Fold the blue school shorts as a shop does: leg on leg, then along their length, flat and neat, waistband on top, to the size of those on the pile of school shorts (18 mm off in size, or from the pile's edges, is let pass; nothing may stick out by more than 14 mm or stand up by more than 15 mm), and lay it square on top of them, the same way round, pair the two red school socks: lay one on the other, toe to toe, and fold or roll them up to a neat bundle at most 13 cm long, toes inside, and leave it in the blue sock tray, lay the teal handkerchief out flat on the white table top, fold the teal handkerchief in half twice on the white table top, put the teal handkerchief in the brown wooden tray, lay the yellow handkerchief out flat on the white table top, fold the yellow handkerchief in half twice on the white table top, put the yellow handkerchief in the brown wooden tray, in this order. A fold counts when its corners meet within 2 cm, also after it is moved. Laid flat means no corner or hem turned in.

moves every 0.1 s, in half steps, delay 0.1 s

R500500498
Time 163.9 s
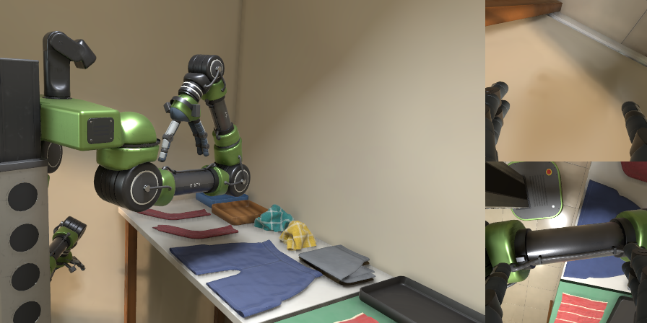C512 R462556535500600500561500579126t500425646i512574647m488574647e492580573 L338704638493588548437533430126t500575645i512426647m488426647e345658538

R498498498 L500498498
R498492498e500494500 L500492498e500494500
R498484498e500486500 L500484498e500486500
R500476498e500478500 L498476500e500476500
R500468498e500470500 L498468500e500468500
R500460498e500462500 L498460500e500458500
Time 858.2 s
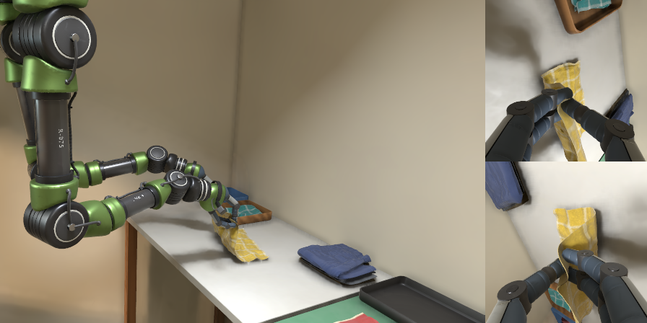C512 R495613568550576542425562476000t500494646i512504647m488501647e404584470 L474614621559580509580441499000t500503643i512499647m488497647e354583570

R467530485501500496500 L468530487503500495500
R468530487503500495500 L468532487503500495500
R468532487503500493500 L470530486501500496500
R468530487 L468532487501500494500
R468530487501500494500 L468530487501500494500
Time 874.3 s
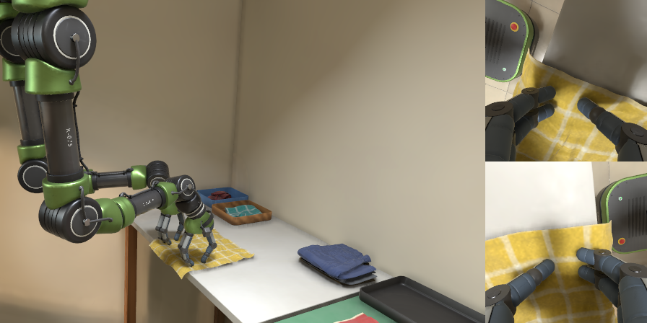C512 R472641558498600499412498453026t500478645i512521646m488521646e409584478 L446641596499600498562502578026t500522646i512479647m488479647e352584565

R497482496503500495500t500489500i500507500 L494486499502500498500t500512500
R497472494507500491500t500496500 L494474499507502491500t500509500
R492468489510500484500t500501500 L489468496512502484500t500501500
R489468483513500482500 L483468494513504482500t500497500
R487472480515500478500t500502500 L477472493515504480500
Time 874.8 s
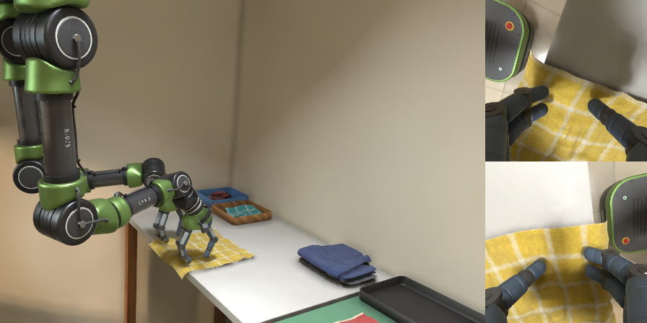C512 R471637557504600503412505453043t500468645i512529646m488529647e407584475 L445637596504600502563495578045t500533645i512472647m488472647e348584565

R487476478515500478500 L475476494517506479500
R484482476514500476500 L471482494519508477500
R484486474516500475500 L471486492519510477500t500499500
R479490471516500475500 L466490491519510477500
R477492469517500477500 L466490489519510479500
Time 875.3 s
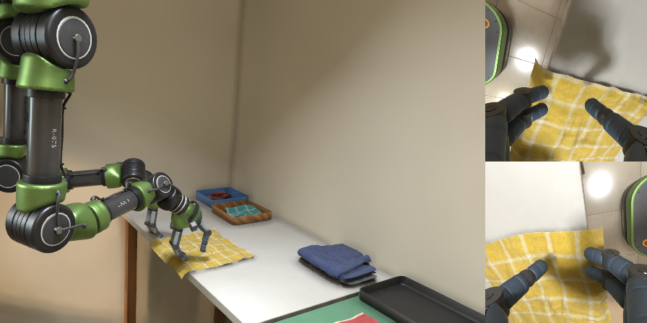C512 R469632552521597514414525455042t500470645i512529646m488529646e399584463 L440632595521597514565475572042t500531646i512472647m488471647e333584562

R477492469515500478500 L464492487517510479500
R477494471515500480500 L466494487517510481500
R476496473515500478500 L466496487519510479500
R474500474517500477500 L468500487519510479500
R472502476516500475500 L467502483519508477500
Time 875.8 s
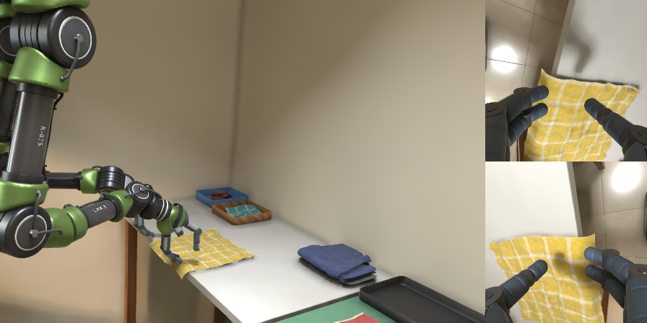C512 R464631546537590525420544459042t500470645i512529646m488529646e393581449 L433631593537590525564456563042t500530646i512472647m488471647e318581562

R470506476517500477500 L469506480517504477500
R471510480515500478500 L468510478515502478500
R471514480515500478500 L471514480515500478500
R473518482515500478500 L473518482515500478500
R475520484516500475500 L475520484516500475500
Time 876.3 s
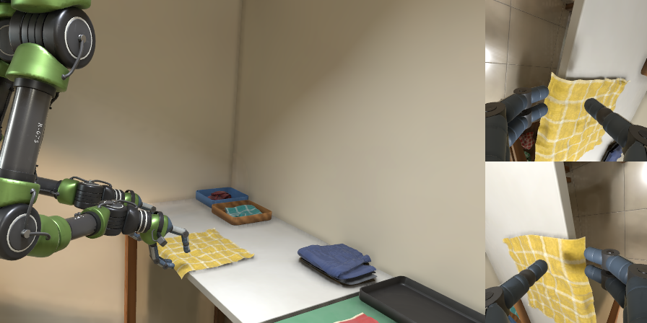C512 R459632542551579534429561465042t500470645i512529646m488529646e394577437 L427632589551579534557439555042t500530646i512472647m488471647e306577566

R480524487516500475500 L482524487516500475500
R485528492517500477500 L486528488514500476500
R489532494515500480500 L491532493513500480500
R491532497513500482500 L493532495511500482500
R493528497510500486500 L495528497510500486500
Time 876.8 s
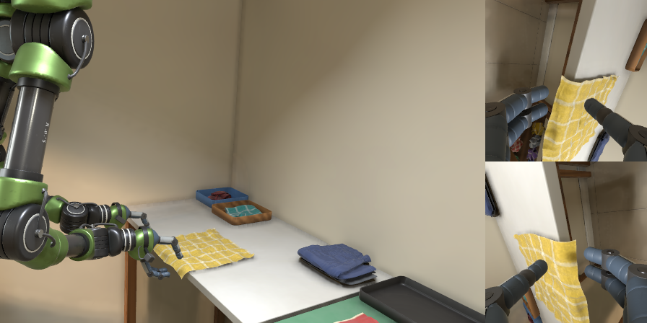C512 R455638539563564543441576473042t500470645i512529646m488529646e400576434 L424638587563565542546425547042t500530646i512472647m488471647e305576572

R496522499507500491500 L497522496506500489500
R498512498503500495500 L500512498505500493500
L498506500
hold
R500500500
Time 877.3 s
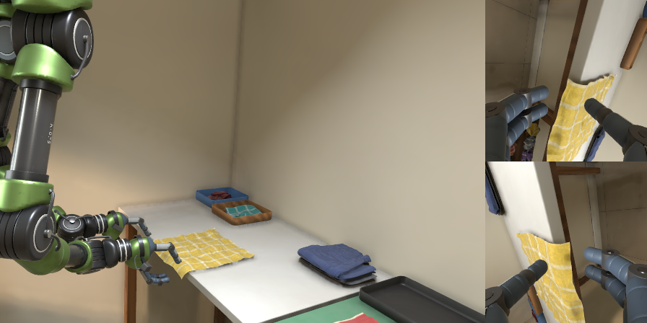C512 R455641539567559545445580476042t500470645i512529646m488529646e402577437 L423641587567559545541420544042t500530646i512472647m488471647e308577573

hold
hold
hold
R502502500
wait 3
R500504500501500496500 L500504500502500498500
R502508502503500493500 L500508502503502495500
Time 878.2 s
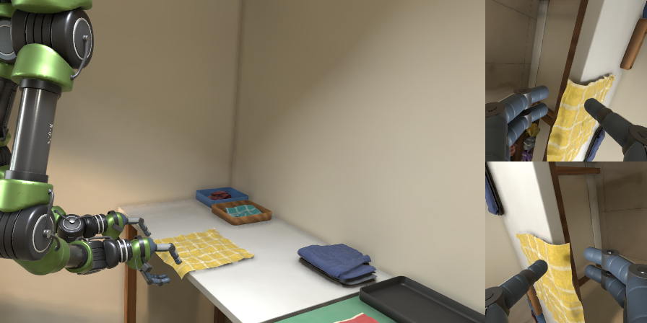C512 R455641539567559545445580476042t500470645i512529646m488529646e402577437 L423641587567559545541420544042t500530646i512472647m488471647e308577573

R505514505506500489500 L503514506509502493500
R507518507506498487500 L507518509513504490500
R512518510508498485500 L512518510512502488500
R516516512508498485500 L514516512512502488500
R518512511508500487500 L518512511508502489500
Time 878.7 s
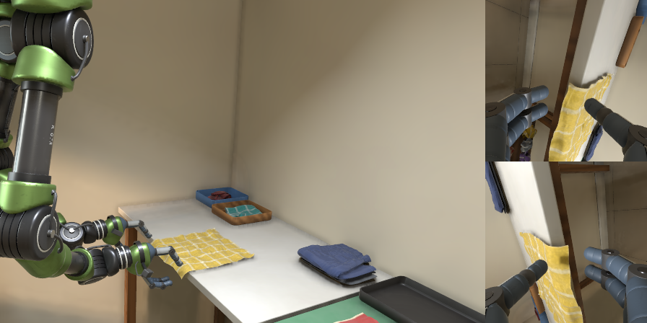C512 R456644541571552548452585479042t500470645i512529646m488529646e402579441 L424644588571552547537415538042t500530646i512472647m488471647e311578571

R518508513507500491500 L518508513507500491500
R520504513505500493500 L520504513505500493500
R520502515503500495500 L520502515503500495500
R520500513 L520500515
R520498513 L520498513
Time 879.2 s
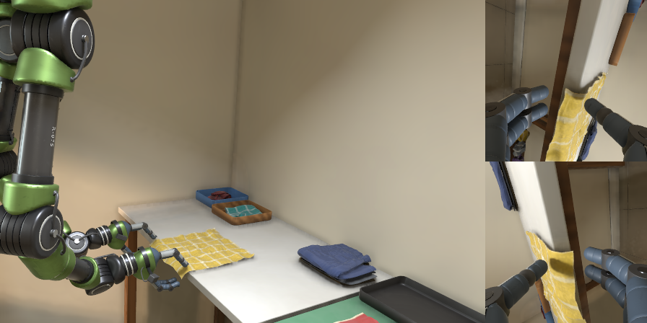C512 R461646543574544550458589483042t500470645i512529646m488529646e400581448 L429646591574545550531411533042t500530646i512472647m488471647e317580568

R518498511 L516498512
R513498508 L513498508
R507498505
hold
L500498500
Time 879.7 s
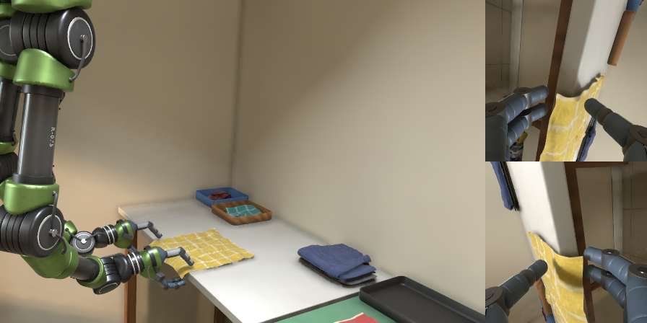C512 R464646546574544550459589483042t500470645i512529646m488529646e399582451 L432646594575544550531411533042t500530646i512472647m488471647e319581566

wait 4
R498498500
hold
hold
hold
Rt500504500i500496500m500496500 Lt500496500i500505500m500505500
R500498500t500505500m500495500 L500498500t500495500i500506500m500506500
R500496498t500505500i500495500m500495500 L500496500t500495500i500506500m500506500
R498494498t500505500i500496500m500495500 L498494498t500495500i500506500m500506500
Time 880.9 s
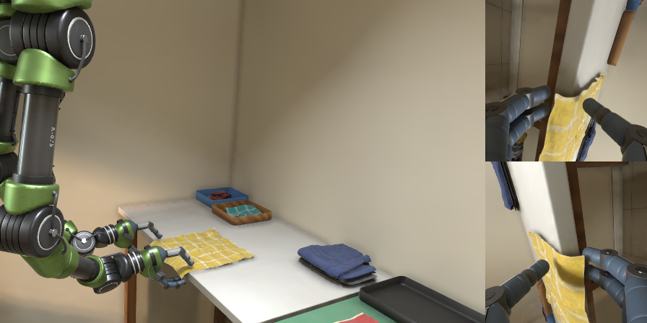C512 R464645546574544550459589483037t500473645i512526646m488526646e399582451 L432646594575544550531411533035t500527645i512475647m488475647e319581566

R495494497t500505500i500496500m500495500 Lt500495500i500506500m500506500
R495494497t500505500i500496500m500495500 L495494497t500495500i500506500m500506500
R495494497t500505500i500496500m500495500 L495494497t500495500i500506500m500506500
R495494497t500505500i500496500m500495500 L495492497t500495500i500506500m500506500
R496494499t500505500i500496500m500495500 L495492497t500495500i500506500m500506500
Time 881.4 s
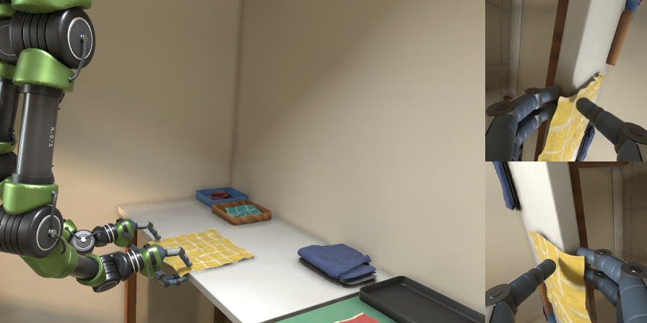C512 R464644546574544550459589483023t500480645i512520646m488519646e399581449 L432644593575544550531411533019t500520645i512484647m488483647e318581566

R496494499t500505500i500496500m500495500 Lt500495500i500506500m500506500
R498494498t500505500i500496500m500495500 L496496499t500495500i500506499m500506499
R498494498t500505500i500496500m500495500 L498496498t500495500i500506499m500506499
R498496498t500505500i500496500m500495500 L498496498t500495500i500506500m500506500
Rt500505500i500496500m500495500 Lt500495500i500505500m500505500
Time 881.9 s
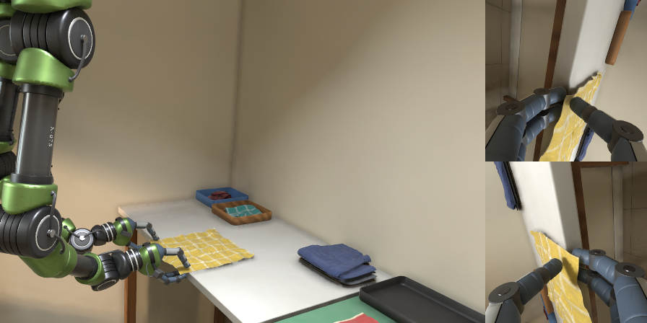C512 R463643545574544550459589483008t500488645i512515646m488512647e399581448 L431643593575544550531411533003t500512646i512492647m488492647e317581566

Rt500505500i500495500m500495500 Lt500495500i500505500m500505500
Rt500505500i500495500m500495500 Lt500495500i500505500m500505500
Rt500505500i500495500m500494500 Lt500494499
Rt500505500i500495500m500494499 Lt500494497i500505497m500506497
Ri500495500m500493499 Lt500483491i500514493m500514493
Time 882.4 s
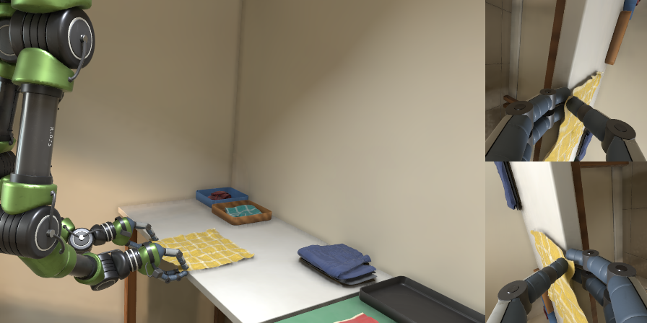C512 R463643545574544550459589483000t500495646i512508647m488507648e399581448 L431643593575544549531411533000t500508647i512497648m488496648e317580567

Ri500494499 Lt500475485i500520489m500521488
Rt500502499i500493499 Lt500473483i500522488m500523487
Rt500508497i500494498m500492497
Rt500517491i500488494m500485493
Rt500525486i500482490m500479489 Lt500475485
Rt500526484i500480489m500477488
hold
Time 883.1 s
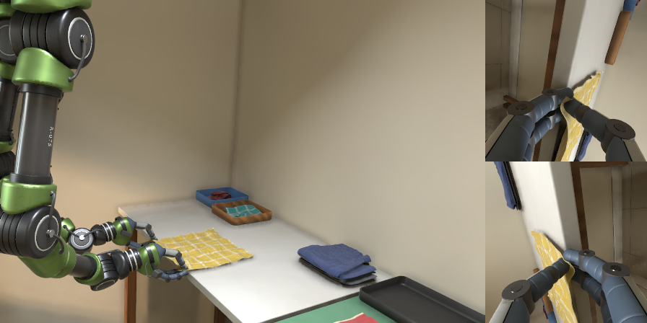C512 R463643545574544550459589483000t500497646i512505647m488506648e399581448 L431643593575544550531411533000t500505645i512500646m488498647e317581566

Rt500524485
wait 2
R504494501498502502500 L500496500498500502500
R504490501495502507500 L500490500495500509500
R504480501490500516500 L500482502490500516500
R505472503487500520500 L502474502487500520500
R507470503484500525500 L505470503484500525500
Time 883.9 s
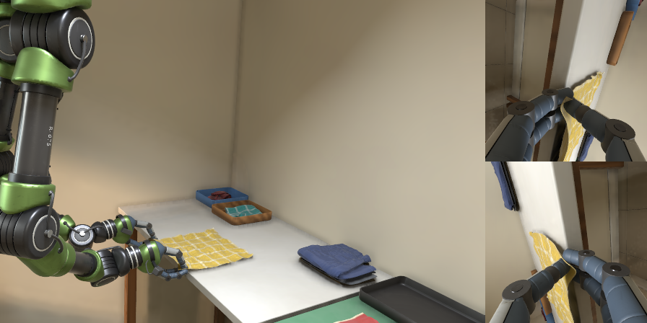C512 R463642545573548549455587480000t500498646i512505647m488505648e399580446 L431642593573548548534413535000t500505645i512500646m488498647e315580566

R507470505484500525500 L507470505484500525500
R511470506484500525500 L511470506484500527500
R514470510484500525500 L513470508484500525500
R516470512482500525500 L518470509484500525500
R518470511482500525500 L518470511482500525500
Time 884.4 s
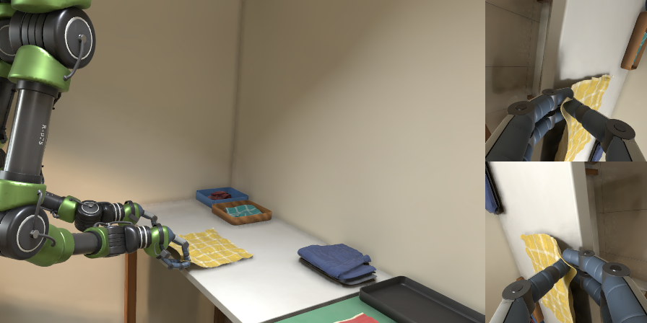C512 R465636546562566542440574470000t500497646i512505647m488505648e395579442 L433636594562567542549426545000t500505645i512500646m488498647e310578564

R518470513482498525500 L518470513484500527500
R520472513484498525500 L520472513484502527500
R520472515484498525500 L520474513484502527500
R522474515482500525500 L522474515482502525500
R523472517482500525500 L525472516482500525500
